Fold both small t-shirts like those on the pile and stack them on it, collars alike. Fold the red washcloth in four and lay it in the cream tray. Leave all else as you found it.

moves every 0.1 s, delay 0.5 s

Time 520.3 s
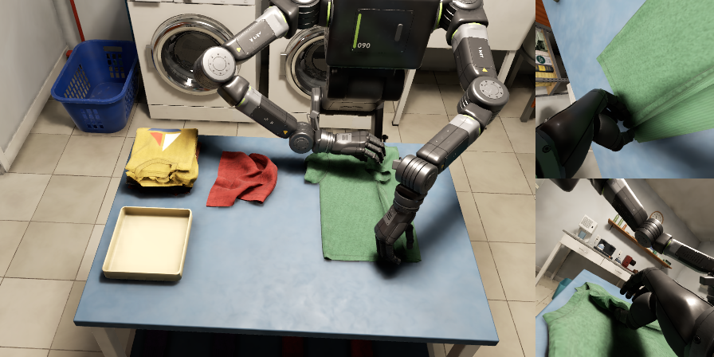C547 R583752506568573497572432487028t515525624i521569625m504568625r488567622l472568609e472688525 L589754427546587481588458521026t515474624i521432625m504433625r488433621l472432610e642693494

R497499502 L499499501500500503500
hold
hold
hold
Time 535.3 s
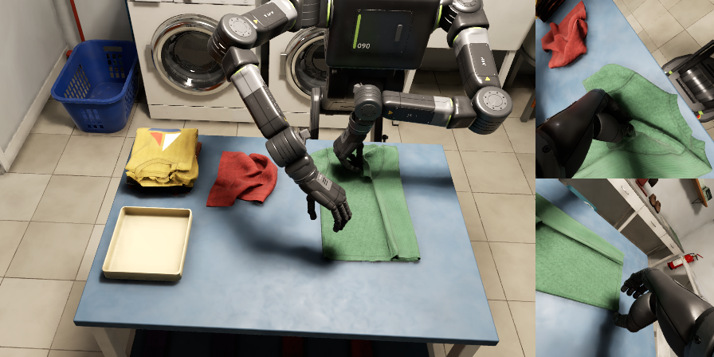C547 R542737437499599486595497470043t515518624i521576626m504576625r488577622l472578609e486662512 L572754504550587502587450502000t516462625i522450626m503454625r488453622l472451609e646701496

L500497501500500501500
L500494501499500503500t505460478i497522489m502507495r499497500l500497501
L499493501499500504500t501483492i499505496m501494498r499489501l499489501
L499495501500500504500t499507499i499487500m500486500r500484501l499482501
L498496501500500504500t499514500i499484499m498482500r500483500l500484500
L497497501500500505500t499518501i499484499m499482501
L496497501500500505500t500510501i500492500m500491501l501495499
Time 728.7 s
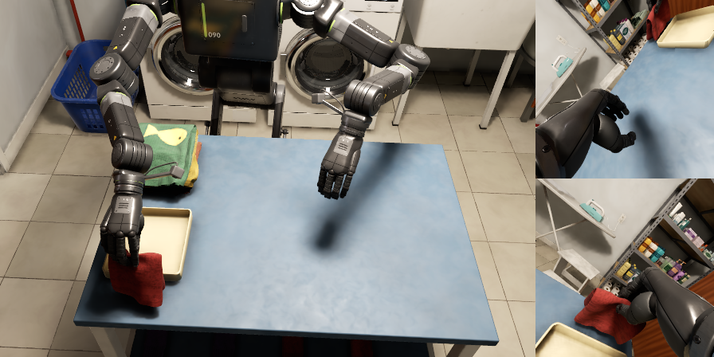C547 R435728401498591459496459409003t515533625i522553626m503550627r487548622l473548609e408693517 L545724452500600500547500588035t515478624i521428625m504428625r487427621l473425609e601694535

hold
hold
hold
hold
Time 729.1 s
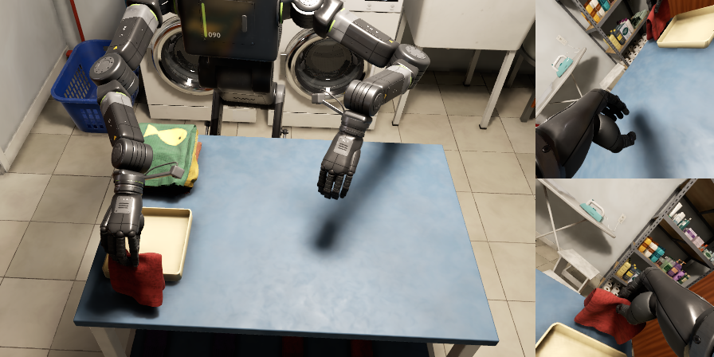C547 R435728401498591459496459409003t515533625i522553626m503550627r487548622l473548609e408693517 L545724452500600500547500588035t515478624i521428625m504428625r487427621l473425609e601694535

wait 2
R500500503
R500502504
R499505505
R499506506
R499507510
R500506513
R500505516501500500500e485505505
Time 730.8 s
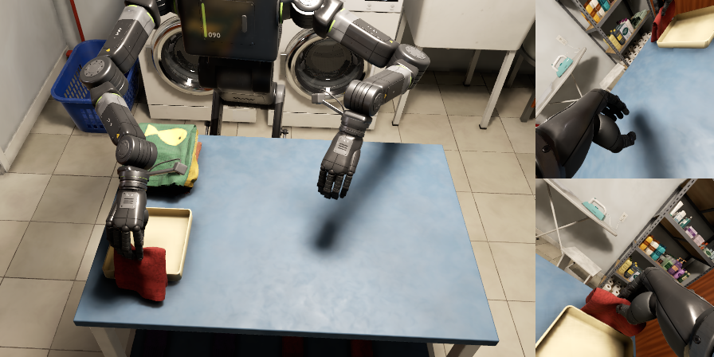C547 R435734411498592461496461408003t515533625i522553626m503550627r487548622l473548609e398699522 L545724452500600500547500588035t515478624i521428625m504428625r487427621l473425609e601695535

R500507514
R500508514501500500500
R500508514502500500500
R499508514
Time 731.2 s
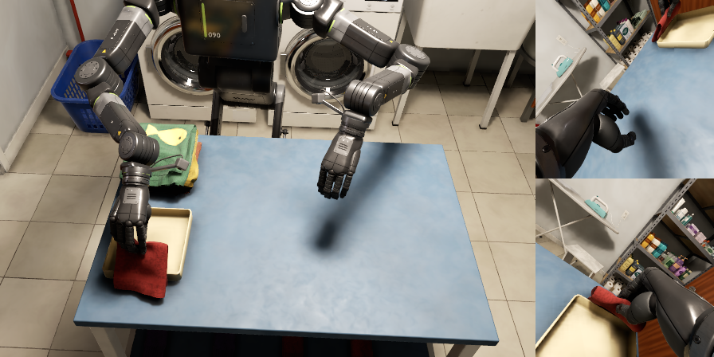C547 R435736416498593463496463407003t515533625i522553626m503550627r487548622l473548609e394702524 L545724452500600500547500588035t515478624i521428625m504428625r487427621l473425609e601695535

R499509513e494504504
R500509513501500500500e494503504
R500510513502500500500
R500510513
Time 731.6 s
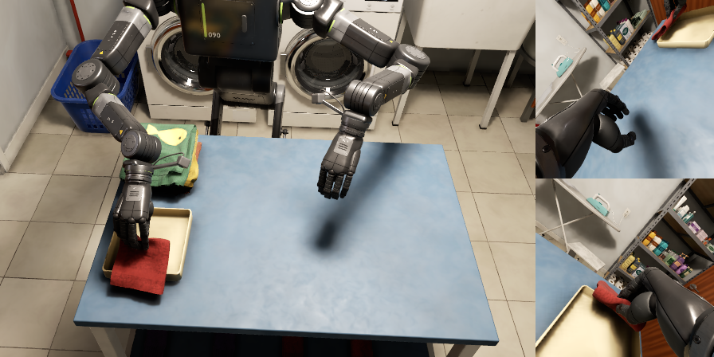C547 R436739420499593464496464407003t515533625i522553626m503550627r487548622l473548609e391704526 L545724452500600500547500588035t515478624i521428625m504428625r487427621l473425609e601695535

R499509513502500500500
R500508513
R500508513
R500509513501501499500
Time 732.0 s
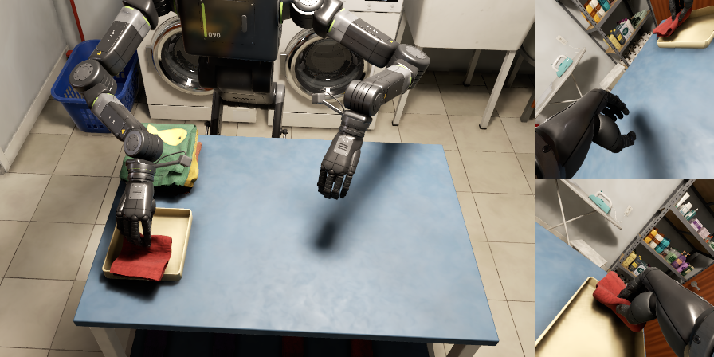C547 R436744426498594466496466406003t515533625i522553626m503550627r487548622l473548609e389706528 L545724452500600500547500588035t515478624i521428625m504428625r487427621l473425609e601695535

R500509514
R499507514501500500500
R500506515
R499505515
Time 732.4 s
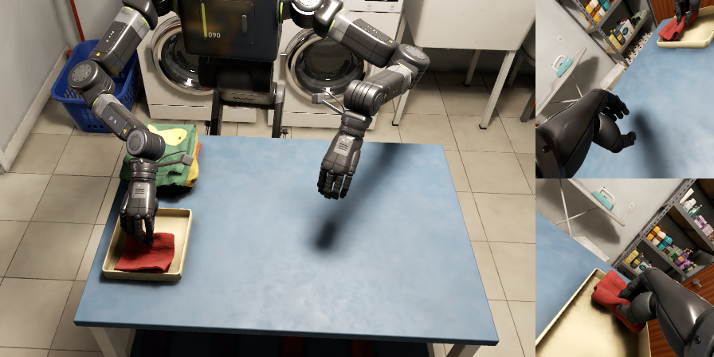C547 R436748430498595468496468405003t515533625i522553626m503550627r487548622l473548609e387708531 L545724452500600500547500588035t515478624i521428625m504428625r487427621l473425609e601695535

R500504515
R500503514
R500502512
R499501510
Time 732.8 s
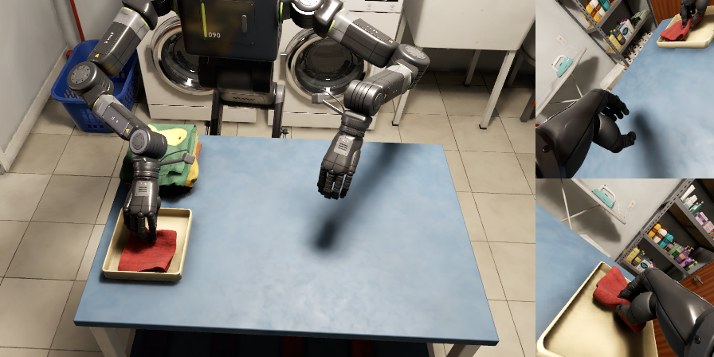C547 R436751435499595469496469405003t515533625i522553626m503550627r487548622l473548609e384711533 L545724452500600500547500588035t515478624i521428625m504428625r487427621l473425609e601695535

R499500508
R499500505e498497500
hold
hold
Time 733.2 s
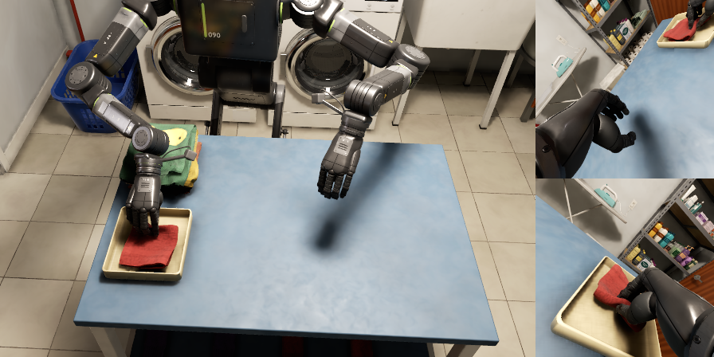C547 R437753441498595469496469405003t515533625i522553626m503550627r487548622l473548609e382712536 L545724452500600500547500588035t515478624i521428625m504428625r487427621l473425609e601695535

hold
hold
Rt506544476i496474487m502487492r500502500l499503501
R500498501t503524490i499495497m501501497r500512501l498509502
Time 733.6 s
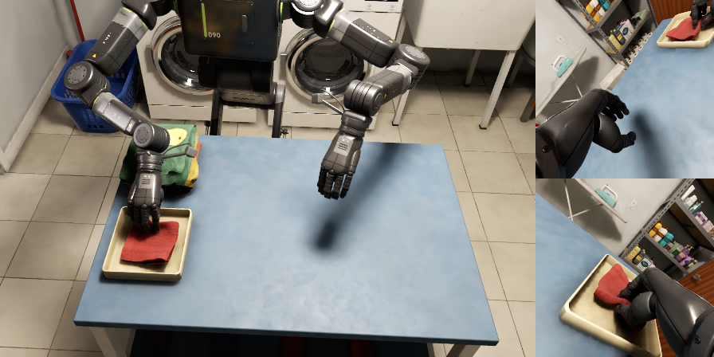C547 R437753443498595469496469405003t515533625i522552626m503550627r487548622l473548609e381712537 L545723452500600500547500588035t515478624i521428625m504428625r487427621l473425609e601694535

R500497502t501498498i499514500m500515499r499520500l498519501
Rt500487500i499519500m500519499r500521499l500520500
R499497502t500483500i498519498m500517498r501513499
Ri499511498m500511499r501507499l501509499
R499497501t500496500i500503499m500504500l501505499
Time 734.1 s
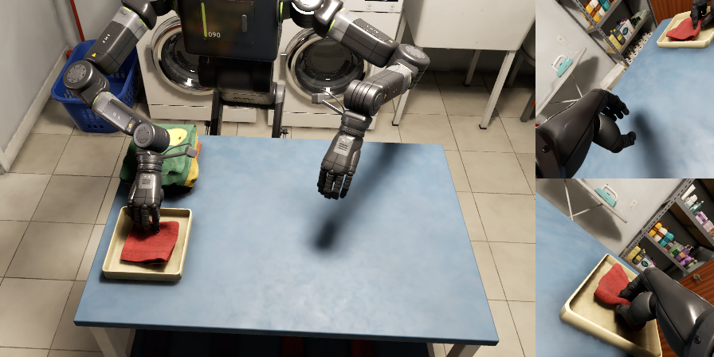C547 R436753442498595469496469405004t515534625i522554627m504552626r487552623l472552610e381712537 L545724452500600500547500588035t515478624i521428625m504428625r487427621l473425609e601695535

R499497502i501498501m500500501
R499497502t500502501i500498501
R499497502
Rt500501500
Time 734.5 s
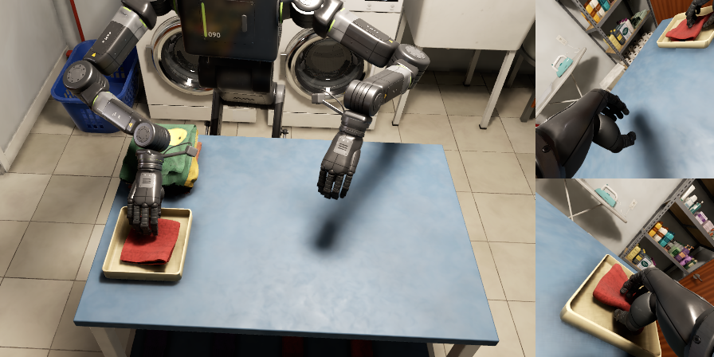C547 R437752443498595469496469405039t515520624i520575625m504573624r487572622l472572610e381712537 L545724452500600500547500588035t515478624i521428625m504428625r487427621l473425609e601695535

hold
hold
R499496501
R500493502501500500500
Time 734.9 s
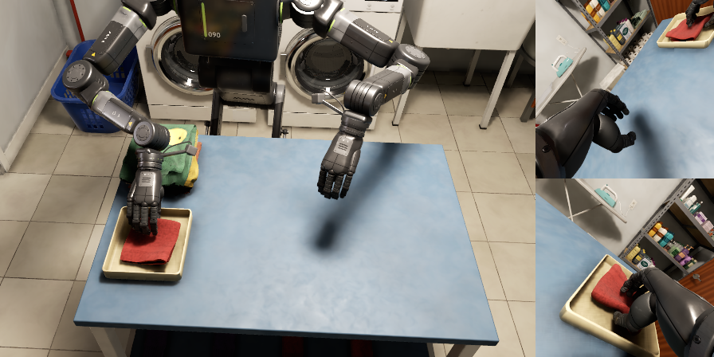C547 R437752443498595469496469405038t515521625i521573626m504573625r487573621l472575609e380712537 L545724452500600500547500588035t515478624i521428625m504428625r487427621l473425609e601694535

R500489502502500500500
R500486503503500499500
R499483503504500499500
R499480503504500500500
R500478502505499500500
R501477502505499500500
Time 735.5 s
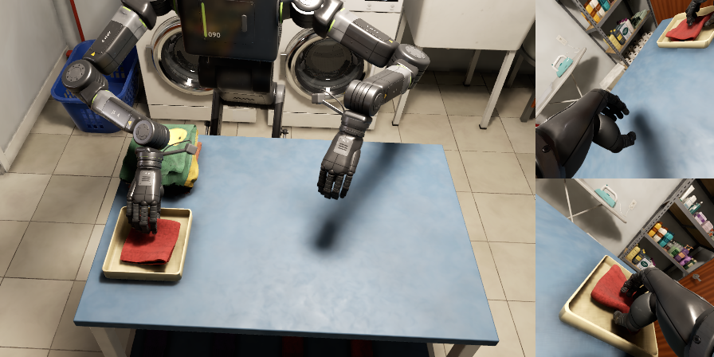C547 R437750443498595470496470405037t515521624i521573626m504573625r487573621l472575609e380711536 L545724452500600500547500588035t515478624i521428625m504428625r487427621l473425609e601694535

R501477501506498500500
R501478501506498500500
R500478500506498500500
R500478500506498500500
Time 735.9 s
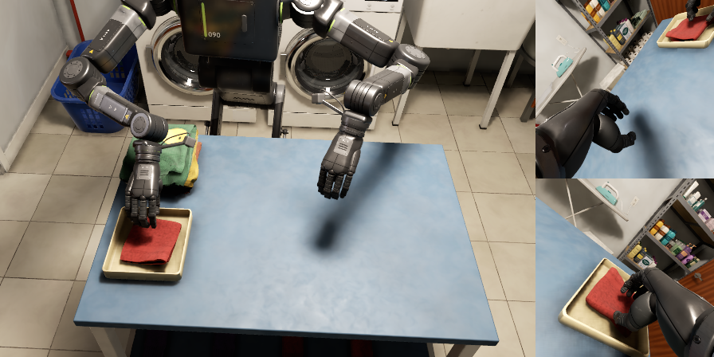C547 R437743444499597476496475403037t515521624i521573626m504573625r487573621l472575609e380707535 L545724452500600500547500588035t515478624i521428625m504428625r487427621l473425609e601694535

R500480501506498500500e503483492
R501483501505498500500
R500487501504499500500
R500490501
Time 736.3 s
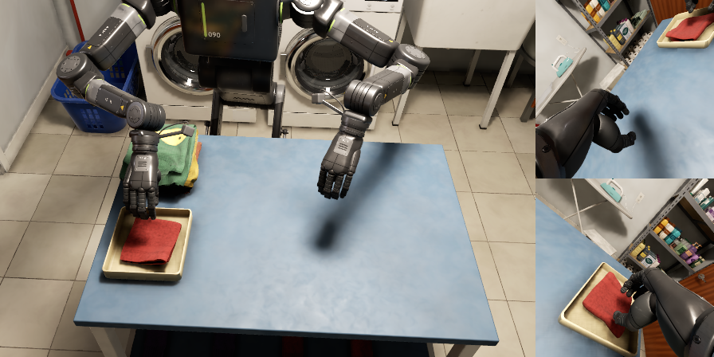C547 R437736445499598482498482402037t515521624i521573626m504573625r487573621l472575609e381701532 L545724452500600500547500588035t515478624i521428625m504428625r487427621l473425609e601694535

hold
R499498501
hold
hold
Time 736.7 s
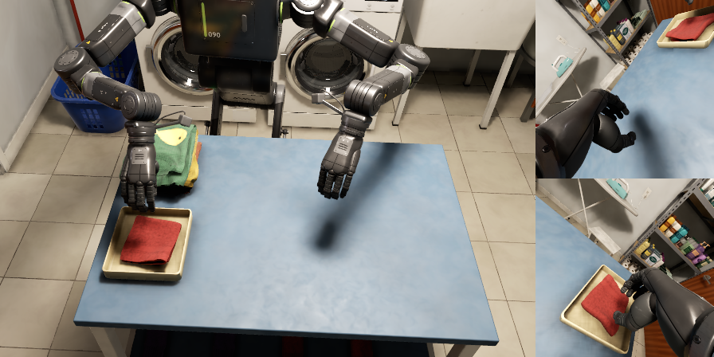C547 R438729445500599490501490401037t515521624i521573626m504573625r487573621l472575609e382696529 L545723452500600500547500588035t515478624i521428625m504428625r487427621l473425609e601694535

hold
R500496502501499500500t500497500i500502500m500503500r500503500l500503500 L499497502t500504500i500496500m500496500r500497500l500497500
R500493504t500492500i500508500m500508500r500508500l500508500 L498495502t500509500i500491500m500491500r500491500l500493500
R501489506501498500500t500487500i500513500m500513500r500513500l500513500 L497492503500499500500t500514500i500486500m500486500r500486500l500486500
R501487508501498500500t500484500i500516500m500516500r500516500l500514499 L497491503t500517500i500484500m500484500r500484500l500487499
R502482509502497500500t500482500i500517499m500517500r500516500l500513497 L496489504500498500500t500518500i500483500m500483500r500484500l500487497
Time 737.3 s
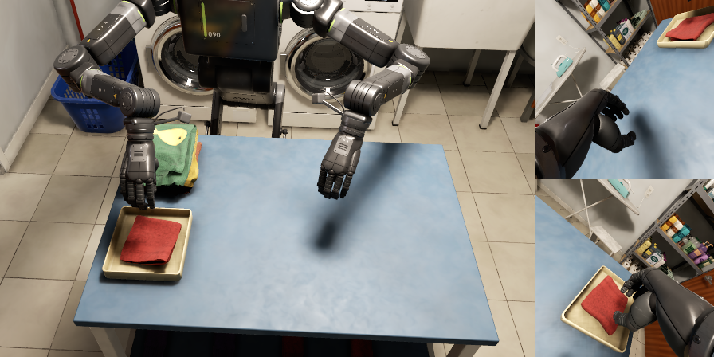C547 R438727445500600491501491400037t515521624i521573626m504573625r487573621l472575609e382695529 L545724452500600500547500588035t515478624i521428625m504428625r487427621l473425609e601694535

R503479510502497500500t500482499i500516499m500517499r500517500l500513494 L496487504t500518500i500484500m500483500r500483500l500487495
R504478511502497500500t500485498i500511499m500514499r501511500l500510495 L495486505500498500500t500514499m500486500r500490500l499488494
R503479512503497500500i500507499m500509500r500508500l500508496 L495485505i500493499r500492500
R503478512503496500500i500504499r500505500 L495485505500498499500t500503499m500496500r500495500
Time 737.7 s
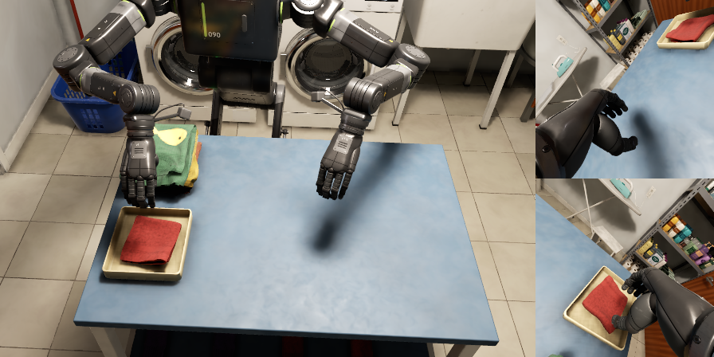C547 R439724446500600493503493400063t515508624i521586626m504586626r487587622l472589609e381694529 L544722453500600500546500589063t515492624i521413625m504414625r487413622l472411609e601694535

R503479512503496500500t500499500 L496486505500498499500
R503481510502497500500 L496488504l500496498
R503483509502497500500 L496489504500499500500
R502487507 L497491503500499500500
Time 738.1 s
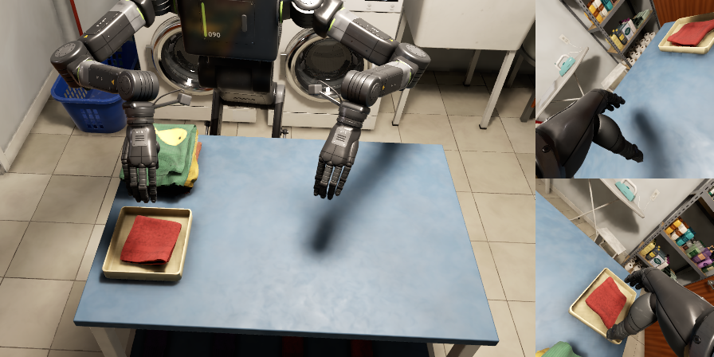C547 R440716450500600496507496400096t515489623i521604625m504605625r488604622l472601604e381690528 L543717454499600500544500590096t515511623i521397625m504395625r487397622l472400604e601693534

R501490505501498500500 L498493503
hold
hold
R499499501
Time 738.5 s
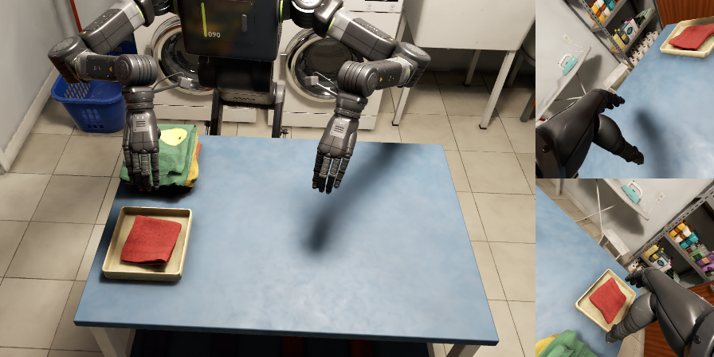C547 R442709454500600499512499401096t515487623i521606624m504607625r487607622l472605602e381687527 L542712455500600500542500591096t515512623i521396625m504394626r487393622l472397603e600691533

hold
hold
hold
hold
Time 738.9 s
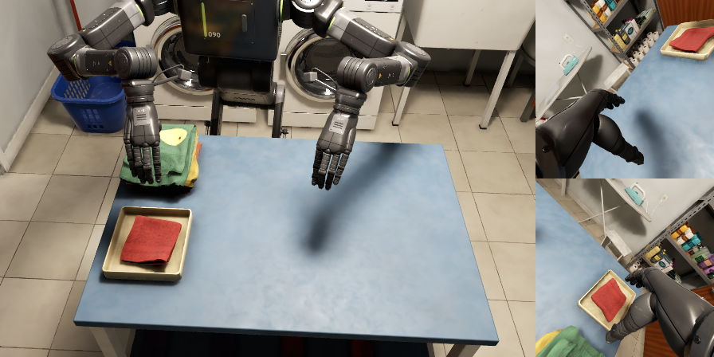C547 R442707455500600500513500401096t515488623i521606624m504607625r487607622l472605602e381685527 L541711456500600500542500591096t515512623i521396625m504394626r487393622l472396602e600691532

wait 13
B498502500
B490507502
B479514505
B468521508
L504497506 B460527510
B452532511
B448535512
B446536512
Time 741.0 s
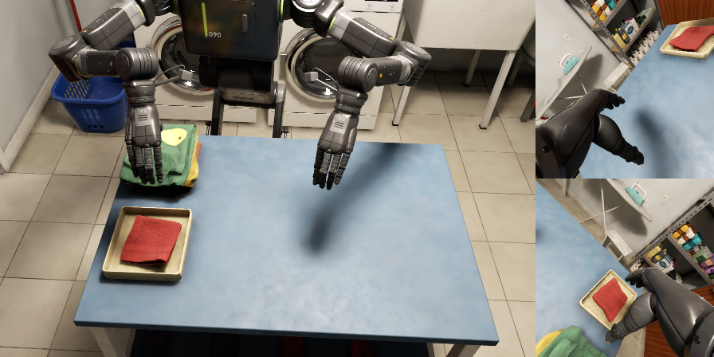C547 R447708459500600501514500401096t515488623i521606624m504607625r487607622l472605602e385685530 L546711461501600501541499591096t515512623i521396625m504394626r487393622l472396602e604691537

R499500500 B446536513
B449534512
B454531511
B461526509
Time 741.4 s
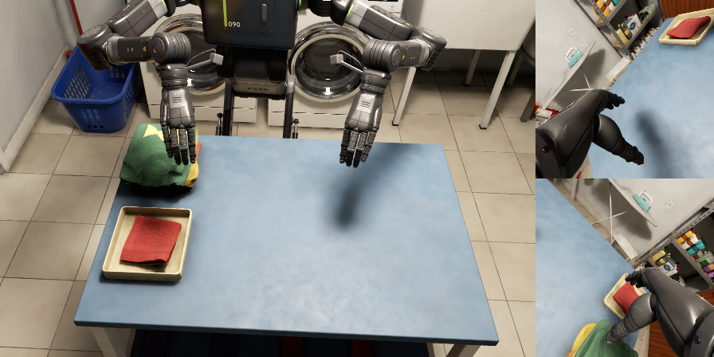C547 R465707475500600500517500401096t515488623i521606624m504607625r487607622l472605602e402685544 L565711480500600500538500592096t515512623i521396625m504394626r487393622l472396602e621691558

B470520507
B481513505
B491506502
hold
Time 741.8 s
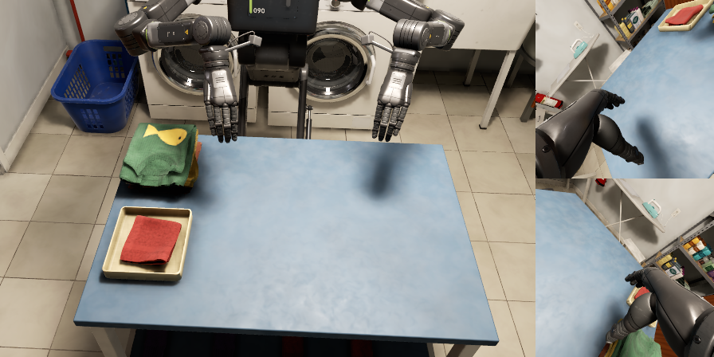C547 R487707494500600500521500402096t515488623i521606624m504607625r487607622l472605602e421685561 L586711502500600500535500594096t515512623i521396625m504394626r487393622l472396602e638691582

hold
hold
hold
hold
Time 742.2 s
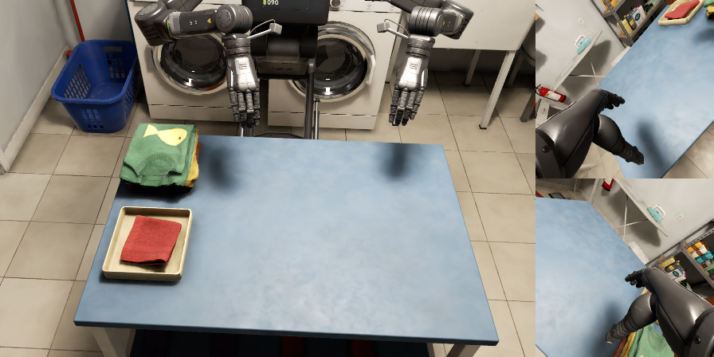C547 R496706503500600500522500402096t515488623i521606624m504607625r487607622l472605602e428686569 L595711513500600500534500594096t515512623i521396625m504394626r487393622l472396602e646691593

hold
hold
hold
hold
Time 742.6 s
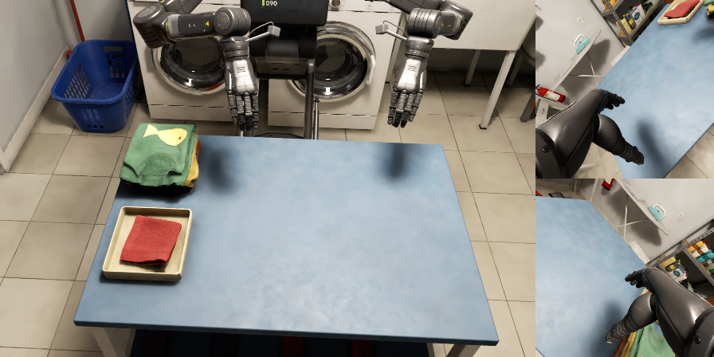C547 R495707502500600500522500402096t515488623i521606624m504607625r487607622l472605602e428685568 L594711511500600500534500594096t515512623i521396625m504394626r487393622l472396602e646691593

hold
hold
hold
hold
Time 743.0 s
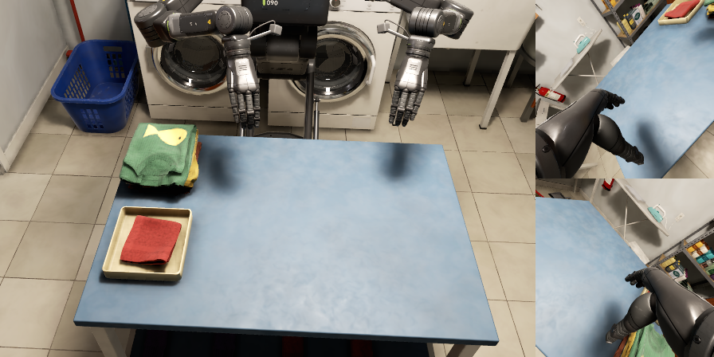C547 R495707502500600500522500402096t515488623i521606624m504607625r487607622l472605602e428685569 L594711512500600500534500594096t515512623i521396625m504394626r487393622l472396602e646691593

hold
hold
hold
hold
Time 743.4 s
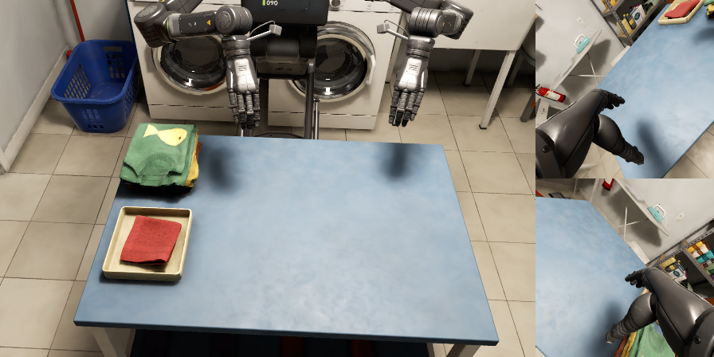C547 R495707502500600500522500402096t515488623i521606624m504607625r487607622l472605602e428685569 L594711512500600500534500594096t515512623i521396625m504394626r487393622l472396602e646691593

hold
hold
hold
hold
